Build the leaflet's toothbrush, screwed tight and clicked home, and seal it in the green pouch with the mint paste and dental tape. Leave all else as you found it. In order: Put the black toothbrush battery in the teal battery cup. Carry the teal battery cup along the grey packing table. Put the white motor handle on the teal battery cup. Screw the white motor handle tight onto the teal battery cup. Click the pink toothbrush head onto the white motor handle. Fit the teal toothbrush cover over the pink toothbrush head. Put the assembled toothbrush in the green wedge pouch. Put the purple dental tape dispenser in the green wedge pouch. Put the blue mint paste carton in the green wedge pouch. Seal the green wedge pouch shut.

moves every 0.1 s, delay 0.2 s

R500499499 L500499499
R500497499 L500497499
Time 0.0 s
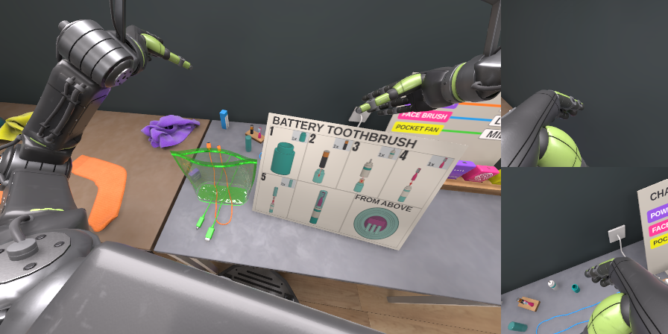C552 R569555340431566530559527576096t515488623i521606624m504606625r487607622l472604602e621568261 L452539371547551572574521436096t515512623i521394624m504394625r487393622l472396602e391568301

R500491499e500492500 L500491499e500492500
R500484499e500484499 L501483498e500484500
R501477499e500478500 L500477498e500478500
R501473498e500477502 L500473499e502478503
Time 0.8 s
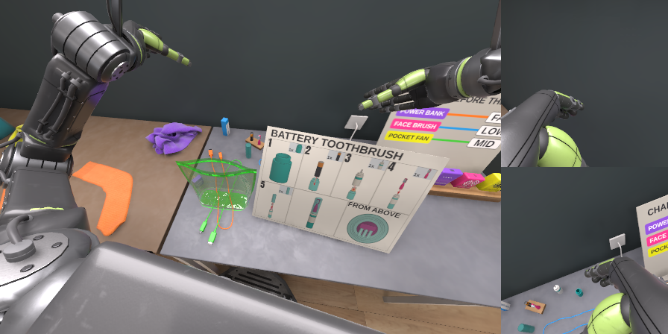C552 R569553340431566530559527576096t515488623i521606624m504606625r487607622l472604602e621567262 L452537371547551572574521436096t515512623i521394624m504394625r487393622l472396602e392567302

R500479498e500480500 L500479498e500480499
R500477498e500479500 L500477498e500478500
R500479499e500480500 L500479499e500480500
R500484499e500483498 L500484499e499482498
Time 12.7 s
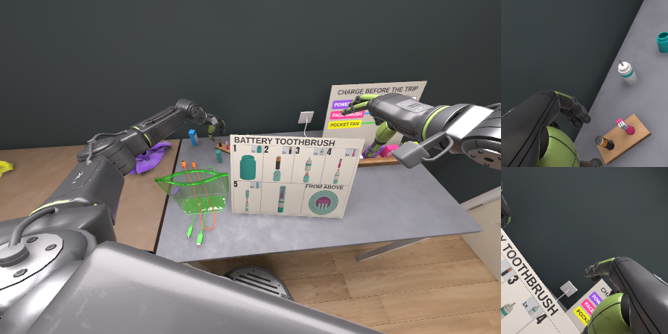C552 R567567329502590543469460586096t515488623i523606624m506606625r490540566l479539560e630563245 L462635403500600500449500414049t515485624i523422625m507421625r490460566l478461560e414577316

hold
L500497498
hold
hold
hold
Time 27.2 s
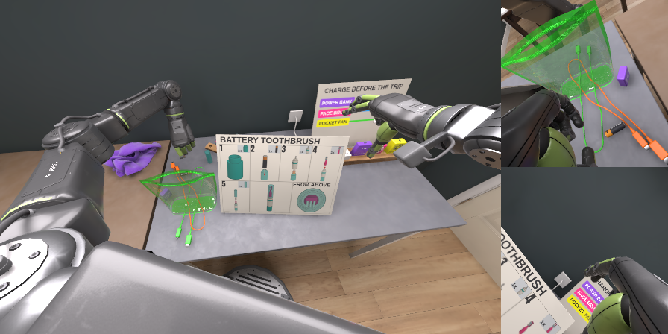C552 R568567329502590543469460586096t515488623i523606624m506606625r490540566l479539560e630563244 L433626365487599510467486593016t517475607i517431608m506457574r490460566l479461560e407565315

L498531493
L499517497
L500505499
hold
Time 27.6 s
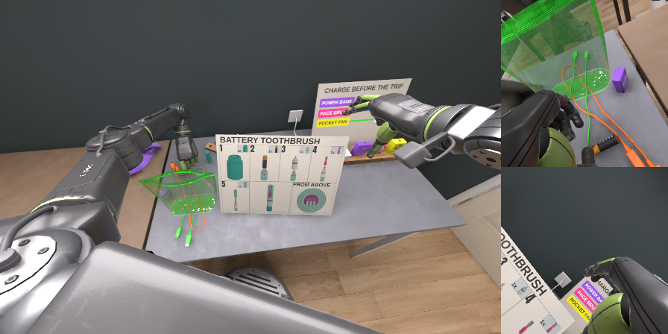C552 R568567329502590543469460586096t515488623i523606624m506606625r490540566l479539560e630563244 L431642360484598494466500594016t517475607i517431608m506457574r490460566l479461560e419574319

hold
L502508499499501502500
L502518499499502503500
L503521499499502504500
L502520500499502504500
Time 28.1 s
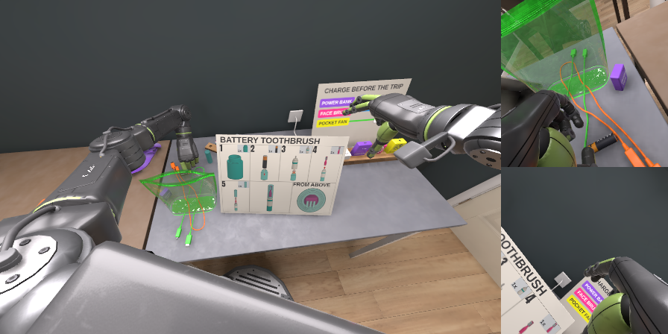C552 R568567329502590543469460586096t515488623i523606624m506606625r490540566l479539560e630563244 L432644361482598493466500594016t517475607i517431608m506457574r490460566l479461560e422576320

L501516499
L500512499500500501500
L500510499e536504504
L501507497e540504503
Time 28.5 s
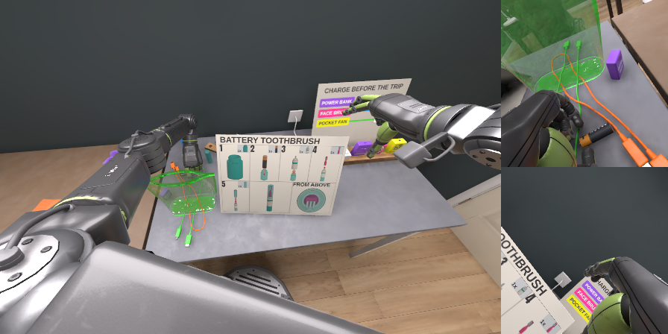C552 R568567329502590543469460586096t515488623i523606624m506606625r490540566l479539560e630563244 L432653361478597492469501595016t517475607i517431608m506457574r490460566l479461560e432580321

L500504496
hold
hold
hold
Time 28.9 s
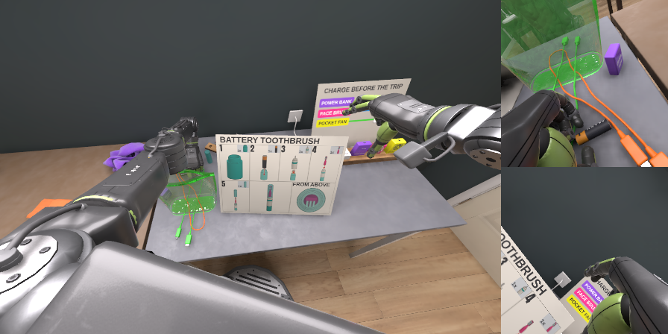C552 R568567329502590543469460586096t515488623i523606624m506606625r490540566l479539560e629563244 L432656361478597492468500595015t518475606i517432607m506457574r490460566l479461560e446581323

Lt500496501i501504501
hold
hold
Lt499497500i500505500
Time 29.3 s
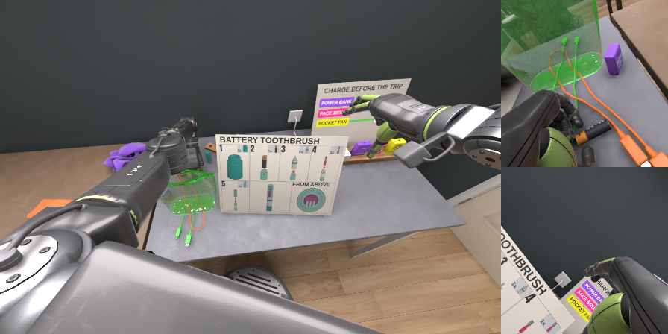C552 R568567329502590543469460586096t515488623i523606624m506606625r490540566l479539560e630563244 L432656361477597492468500595015t518474606i517432607m506457574r490460566l479461560e447581323

hold
Lt499498500i500505500
Lt499503501
Li500504501
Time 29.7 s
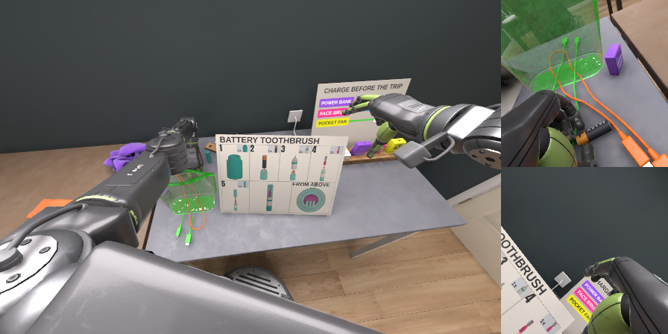C552 R568567329502590543469460586096t515488623i523606624m506606625r490540566l479539560e630563244 L432656361477597492468500595009t518471606i518436607m506457574r490460566l479461560e446581323

Li500504501
Lt500501501i500500501
Lt500498500i500502499m500500499r500500499l500500499
Lt500496499i500503498m500500497r500500497l500500497
hold
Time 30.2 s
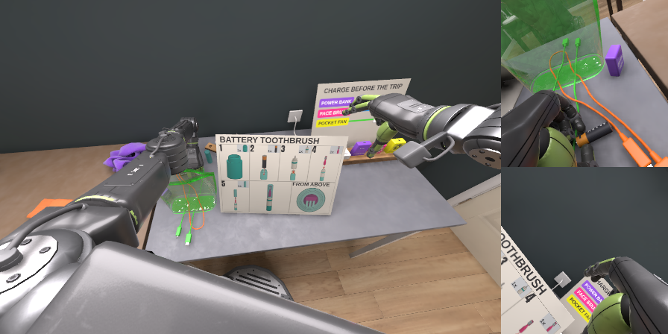C552 R568567329502590543469460586096t515488623i523606624m506606625r490540566l479539560e629563245 L432656361478597492468501595009t518472606i518439608m506457574r490460566l479461560e446581324

Lm500500497r500500497
Lt500498500i500503500m500500497r500500497l501499498
Lm500500497l501499498
Lm500500497r500500497l501499498
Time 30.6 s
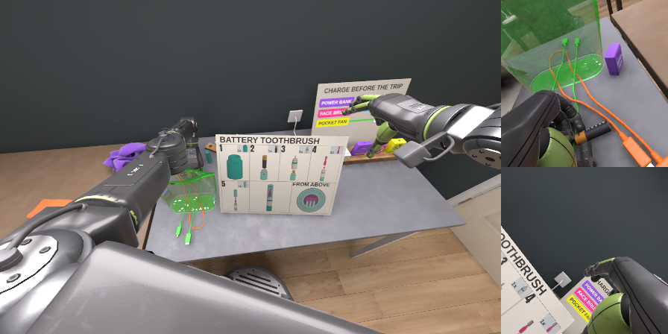C552 R568567329502590543469460586096t515488623i523606624m506606625r490540566l479539560e630563244 L432656361478597492468501595005t518468604i518440606m506457572r490460563l479461557e446581323

L499502499i500503500m500500497r500500497l500500498
L499500500t500499500m500500497l500500498e485499499
L500497500r499499498e470497499
L499494499t500498500i501504499m500499498l500499499e470496499
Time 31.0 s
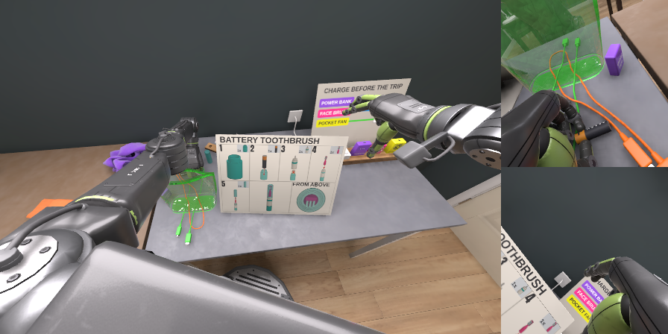C552 R568567329502590543469460586096t515488623i523606624m506606625r490540566l479539560e630563244 L432656361478597492468501595003t518467605i518440606m506456568r491460560l479460554e446581323

L499491498l500499499e479497500
L500489498r500499499e485496500
L501488498t500499500i500502500m500500501r500499501l500500501e487497500
L501485498m500500502e487495501
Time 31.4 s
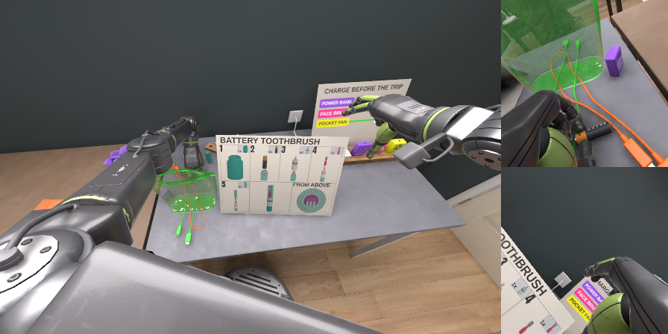C552 R568567329502590543469460586096t515488623i523606624m506606625r490540566l479539560e630563243 L433655361477597492468500595003t518467606i519441607m506456565r490459558l478459553e435580322

L500484498499499499500r500500502l501501502
L499490498m500500502
L500496498500500500500
hold
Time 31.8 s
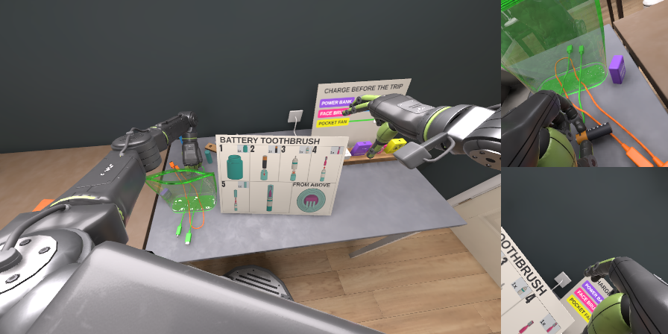C552 R568567329502590543469460586096t515488623i523606624m506606625r490540566l479539560e630563244 L433649361478597492468501595003t518467606i518441608m506456566r490458559l478459554e429577322

L500499498
L500497498
L500487498
L500475499
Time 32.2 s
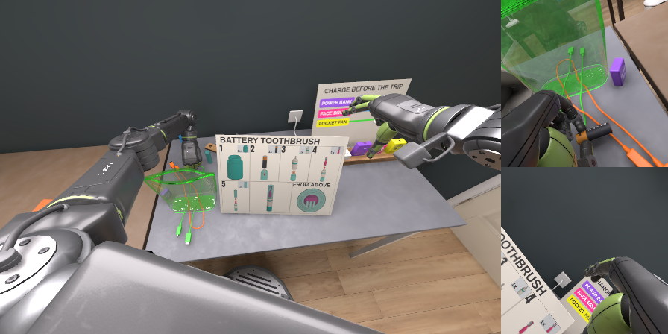C552 R568567329502590543469460586096t515488623i523606624m506606625r490540566l479539560e630563244 L433648361478597492468501595003t518467606i518441608m506456567r490458560l479460554e428577321

L501466500501498497500
L503462502502495494500
L505461505505490488500
L508462507508486483500t500498499i501504498r500500501
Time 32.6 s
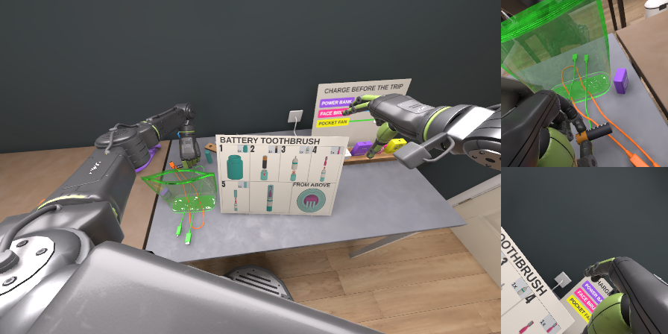C552 R568567329502590543469460586096t515488623i523606624m506606625r490540566l479539560e630563244 L433639361479598492467501594003t518467606i518441608m506456567r490458560l479460554e422573320

L508462508510484481500i501505498e470488488
L509462509511484481500t500497499m500500499r500500499l500500499e471490485
L509462509512484481500m500500498e471492482
L510463508513484482500t500496498r500499498l500499498e471494479
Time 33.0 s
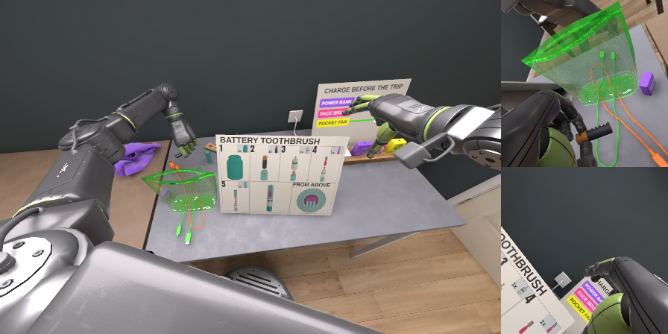C552 R568567329502590543469460586096t515488623i523606624m506606625r490540566l479539560e630563244 L437623365502600501450500587003t518467606i519442608m506456567r490459560l479460554e409567316

L510464508515484483500m500500498e471495477
L511464508516484484500r500499499e472495475
L511464508517484485500e474494475
L512464508518483486500
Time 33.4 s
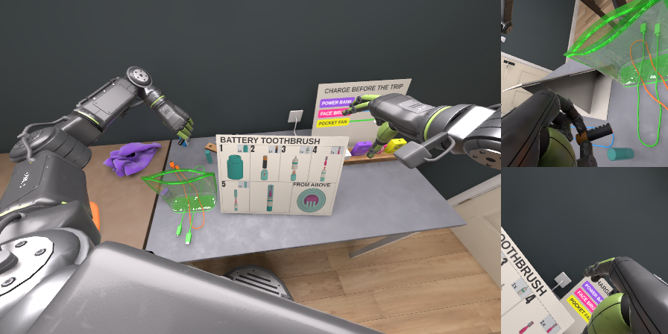C552 R568567329502590543469460586096t515488623i523606624m506606625r490540566l479539560e630563244 L442608369523595521433500574003t518467606i519442608m506456566r490458559l479459553e396564307

L514465508519483487500
L516466508519484488500
L518466508520484490500
L519468509521484491500
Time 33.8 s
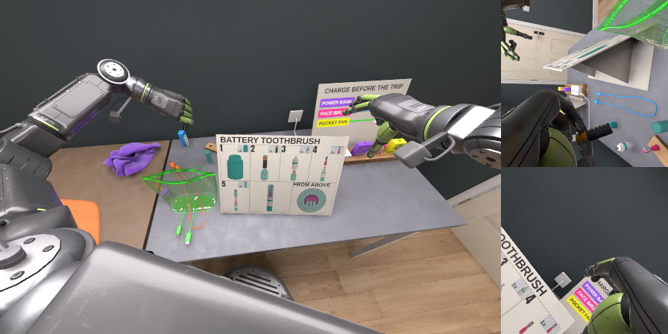C552 R568567329502590543469460586096t515488623i523606624m506606625r490540566l479539560e630563244 L447592374533579551416500554002t518466606i519442608m506456565r490458558l479459553e386561295

L523470510521484493500
L527472510521484494500
L535472510516489495500
L542474511509495497500
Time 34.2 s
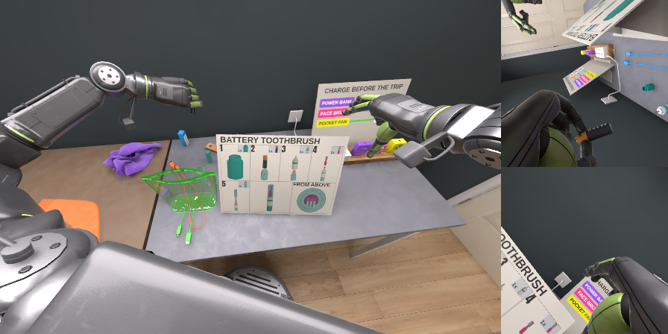C552 R568567329502590543469460586096t515488623i523606624m506606625r490540566l479539560e630563244 L456576381524552582404500529002t518466606i519442608m506456565r490458558l479459552e381558288

L548483512504498499500t500497499
L550492510e529507535
L552497503
L552498495
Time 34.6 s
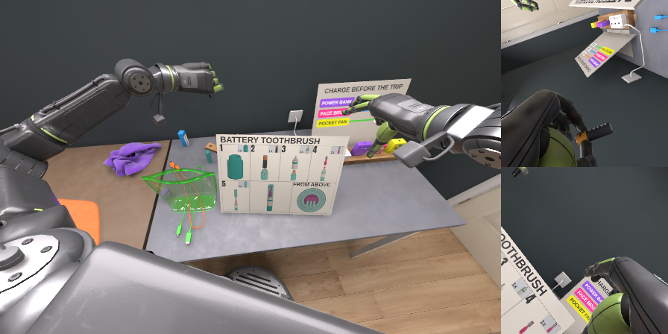C552 R568567329502590543469460586096t515488623i523606624m506606625r490540566l479539560e630563244 L470565386517538591402501518002t518466606i519442608m506456565r490458558l479459552e388561298

L547500482t500496498
L541499472t500497498
L530499471i500503499
L520499476t500498499m500500502r500501501l500501501
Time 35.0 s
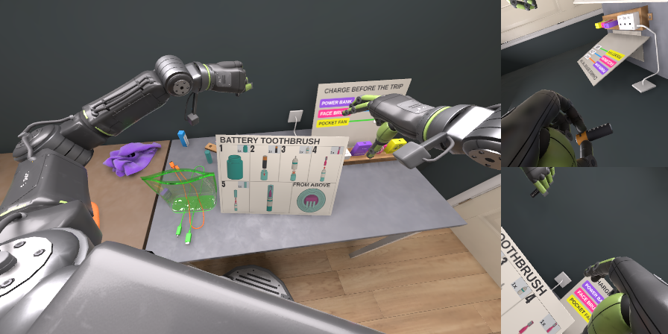C552 R568567329502590543469460586096t515488623i523606624m506606625r490540566l479539560e630563244 L492565386517538591402500518003t517467607i519442608m506456565r490458558l479459552e400564310

L510500486
Lm500500503r500501502l500501502
L500499499
hold
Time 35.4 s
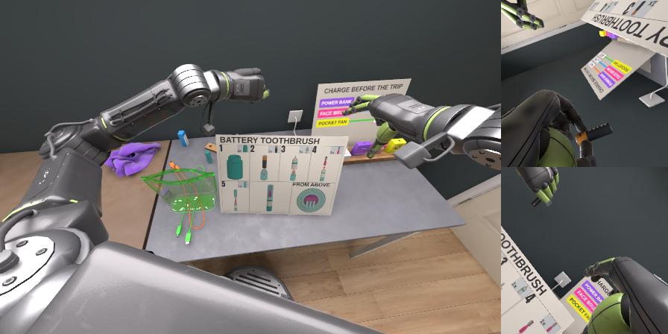C552 R568567329502590543469460586096t515488623i523606624m506606625r490540566l479539560e630563244 L504565375517537591402500518003t517467607i518442608m506456566r490458559l478460553e405567314

hold
B500498505
B499493513
B498488523
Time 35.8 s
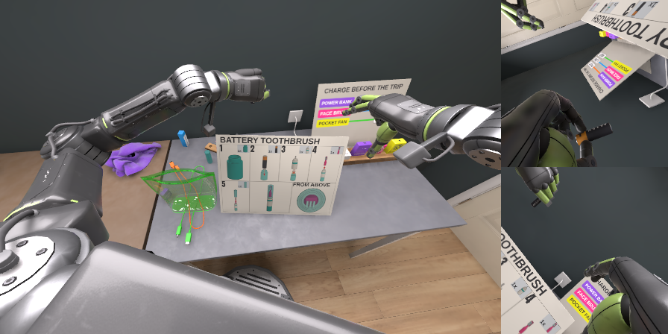C552 R568567329502590543469460586096t515488623i523606624m506606625r490540566l479539560e630563244 L505565375517537591402500518003t517467607i518442608m506456568r490459560l478460555e405567314

B498484531
B498480540
B497476548
B497472556
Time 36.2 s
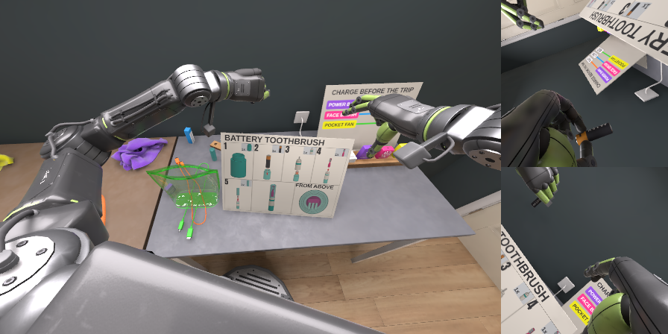C552 R568567329502590543469460586096t515488623i523606624m506606625r490540566l479539560e631563245 L505565375517537591402501518003t517467607i518442608m506456568r490459560l478460555e405567311

B497469562
B497466567
B497464572
B497462576
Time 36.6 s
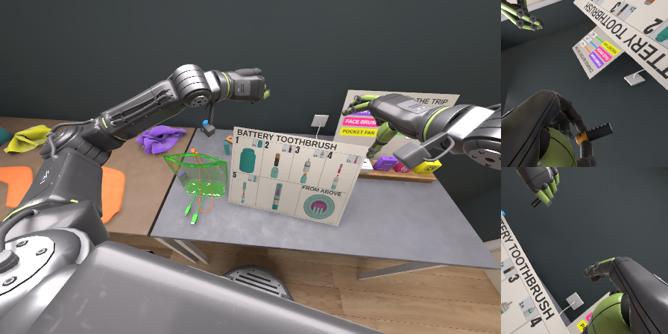C552 R568567329502590543469460586096t515488623i523606624m506606625r490540566l479539560e630563244 L505565375517537591402501518003t517467607i518442608m506456568r490459560l478460555e406567314

B497461578
B497460579
B497460580
B497460579
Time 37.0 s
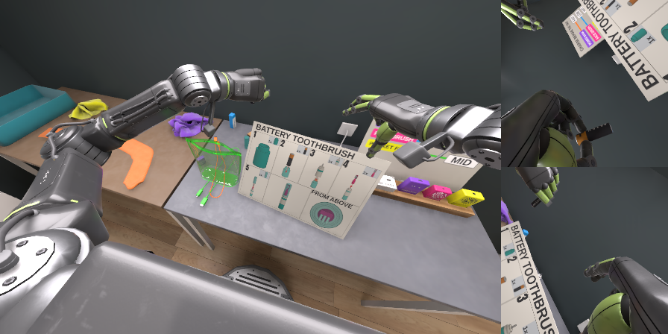C552 R568567329502590543469460586096t515488623i523606624m506606625r490540566l479539560e630563244 L505565375517537591402500518003t517467607i518442608m506456568r490459560l478460555e405567314

B497461577
B497463574
B497465570
B497467565
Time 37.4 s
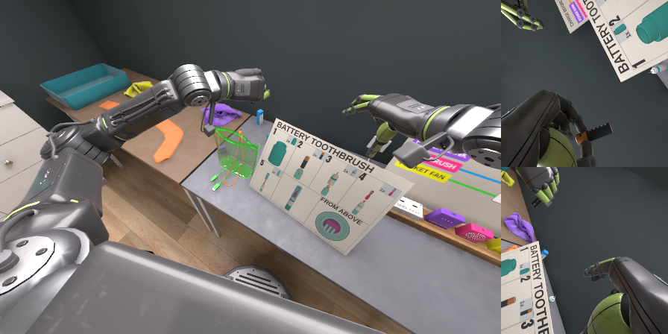C552 R568567329502590543469460586096t515488623i523606624m506606625r490540566l479539560e630563244 L505565375517537591402500518003t517467607i518442608m506456568r490459560l478460555e405567314

B497470559
B497474552
B498478544
B498482536
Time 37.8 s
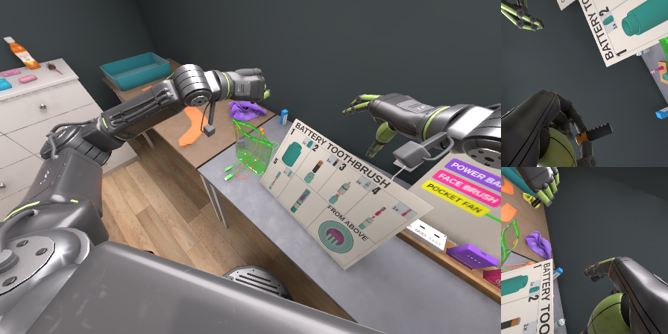C552 R568567329502590543469460586096t515488623i523606624m506606625r490540566l479539560e630563244 L505565375517537591402500518003t517467607i518442608m506456568r490459560l478460555e405567314

B498486528
B499491519
B500496509
hold
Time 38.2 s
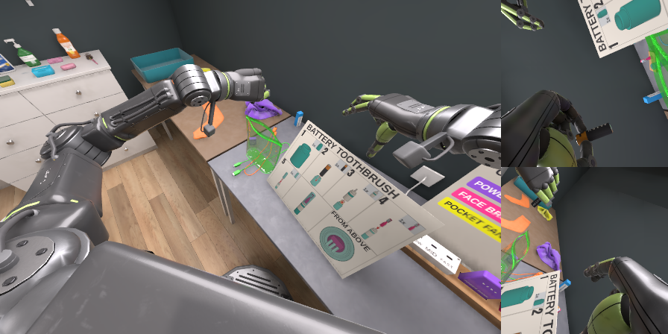C552 R568567329502590543469460586096t515488623i523606624m506606625r490540566l479539560e629563244 L505565375517537591402500518003t517467607i518442608m506456568r490459560l478460555e405567314

hold
hold
hold
hold
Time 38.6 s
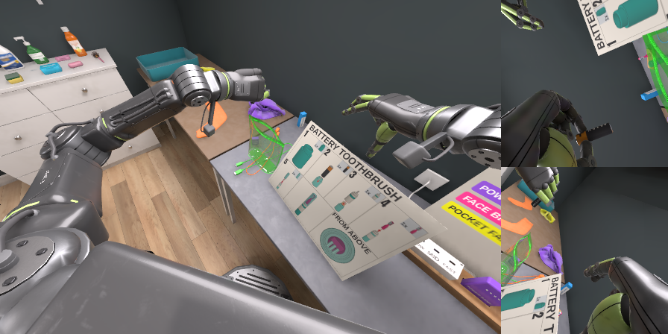C552 R568567329502590543469460586096t515488623i523606624m506606625r490540566l479539560e630563244 L505565375517537591402500518003t517467607i518442608m506456568r490459560l478460555e405567313

hold
hold
R500498498500501501500t500501500i500498500m500499500
R506493490498504504500t500512501i500485501m500488500
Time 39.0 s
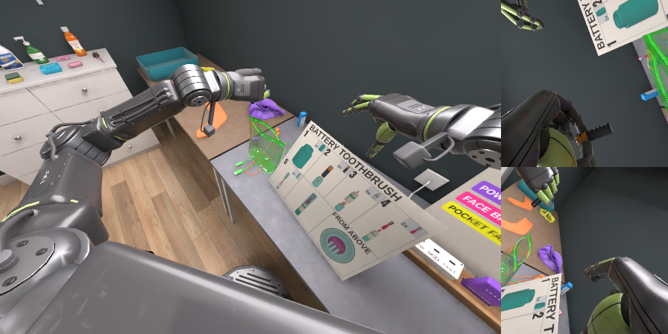C552 R568567329502590543469460586096t515488623i523606624m506606625r490540566l479539560e630563244 L505565375517537591402500518003t517467607i518442608m506456568r490459560l478460555e405567314

R515488481495508507500i501485501
R527484479495512508500t500514501i501487501m500488500
R537483483496515508500t500511500i500489500m500488500
R543488496498515506500t500511500i500495500m500488500
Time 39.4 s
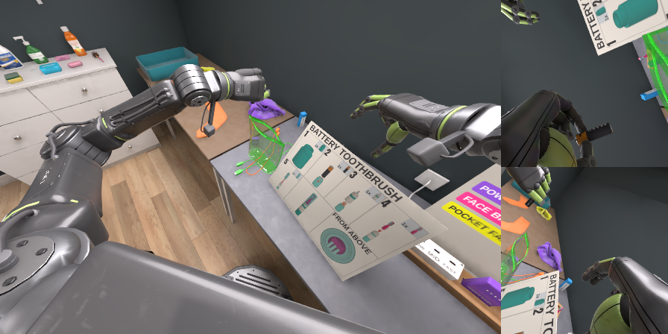C552 R570565326500591541474461588089t515494624i523596625m506600625r490540566l479539560e631561240 L505565375517537591402500518003t517467607i518442608m506456568r490459560l478460555e405567313

R545495510501515503500t500506500i500497500m500495500
R543505519505516498500t500505500i500498500m500495500
R538515522507516494500t500506500i500496500r500500499l500500499
R531526522507516493500t500502500i500498500r500501500l500499500
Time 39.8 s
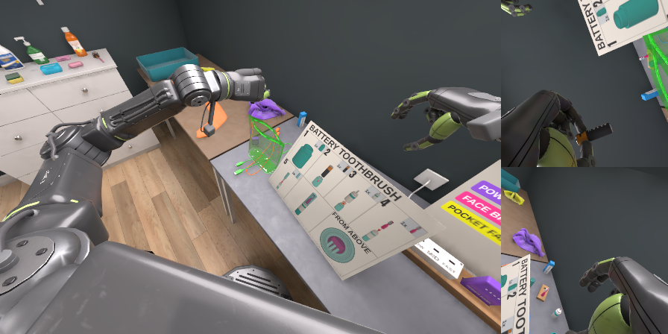C552 R589560324500593538501462593060t515509624i524585626m506584625r490540566l479539560e633558230 L505565375517537591402500518003t517467607i518442608m506456568r490459560l478460555e405567314

R525534521507516494500t500509499i500496499m500495499r500501499l500500499
R520539519506515499500t500498500i500500499m501500500r500500501l500500501
R518542518505515504500i500501500l501500500
R515544518504514506500e494522510
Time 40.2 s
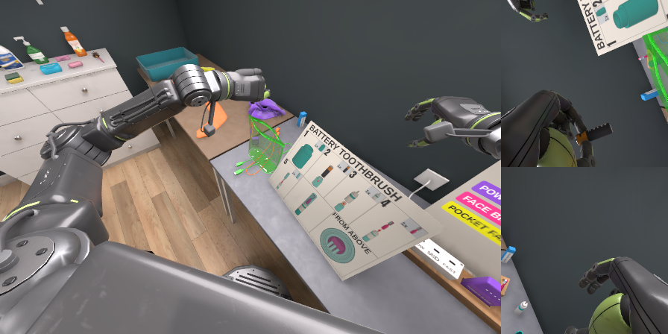C552 R605571333517588544519453586052t515514624i524581625m506581625r490540566l479539560e633563230 L505565375517537591402500518003t517467607i518442608m506456568r490459560l478460555e405567314

R513545517503513508500t500498500m500501500e493521511
R513543515502508513500
R513541514500503519500
R513539513499499524500
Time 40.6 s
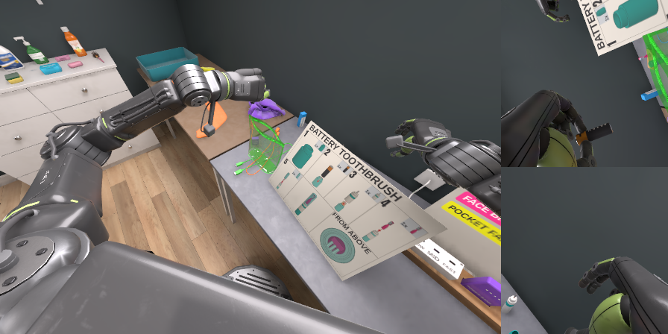C552 R612590341519587545541451577055t515512624i524582625m507582625r490540566l479539560e630572234 L505565375517537591402500518003t517467607i518442608m506456568r490459560l478460555e405567314

R513539513499496526500
R513539513500495526500
R513538512500494525500
R511533511500494521500
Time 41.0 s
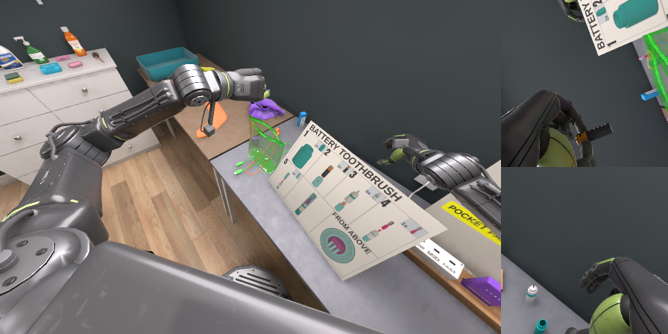C552 R617609348489589544555469577055t515512624i524582625m507582625r490540566l479539560e629577233 L505565375517537591402500518003t517467607i518442608m506456568r490459560l478460555e405567314

R510525510501495518500
R509523509502495516500e489517516
R510525509502494515500e481529520
R508528509501493516500
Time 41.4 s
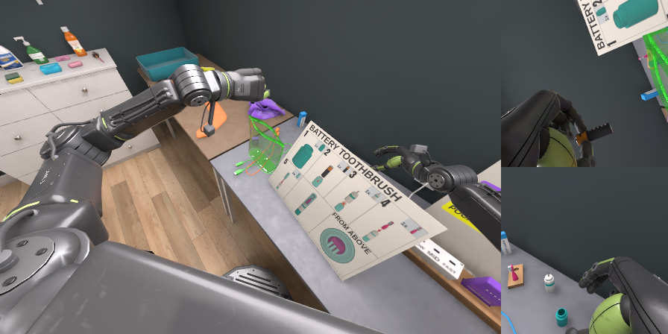C552 R621624353456580541556488582055t515512624i524582625m507582625r490540566l479539560e627579237 L505565375517537591402500518003t517467607i518442608m506456568r490459560l478460555e405567313

R505526510502494515500
R496523509502496509500
R491518507
R494509503
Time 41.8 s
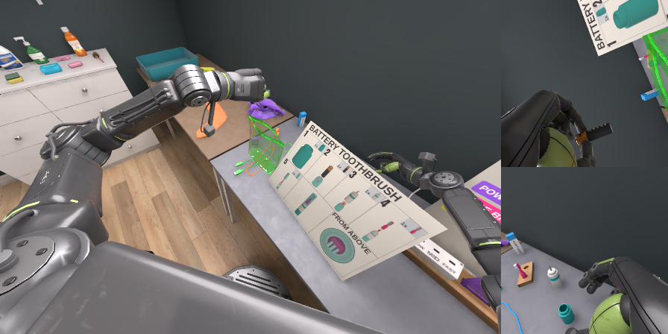C552 R624636357435566538550499587055t515512624i524582625m507582625r490540566l479539560e617591248 L505565375517537591402500518003t517467607i518442608m506456568r490459560l478460555e405567313

R498502500
hold
hold
hold
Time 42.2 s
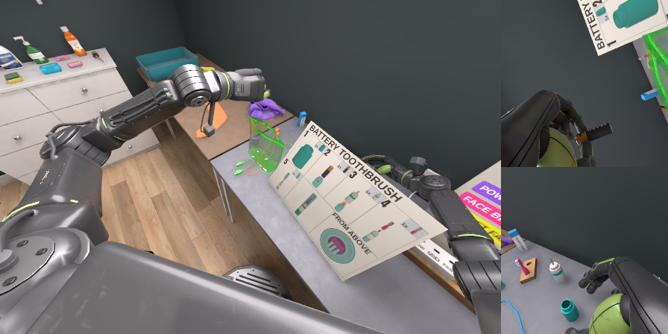C552 R622641359433564537548500588055t515512624i524582625m507582625r490540566l479539560e613594252 L505565375517537591402500518003t517467607i518442608m506456568r490459560l478460555e405567313

hold
R499497499
hold
hold
R498499499t500502500i500499500m500499500
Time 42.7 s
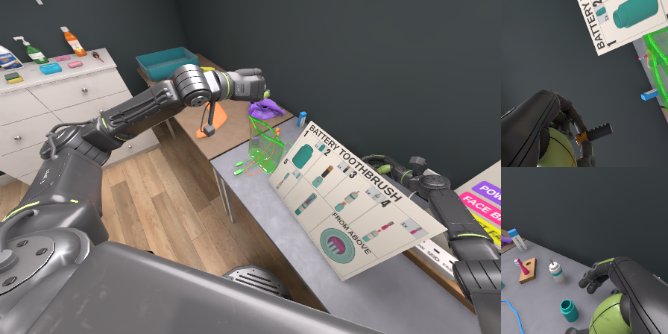C552 R622641359433564537548500588055t515512624i524582625m507582625r490540566l479539560e613594252 L505565375517537591402500518003t517467607i518442608m506456568r490459560l478460555e405567313

R496506504t500505500i500495500m500495500
R493513508t500505500
R489515510t500505500i500495500m500495500
R487513509500501500500t500504500i500495500m500495500
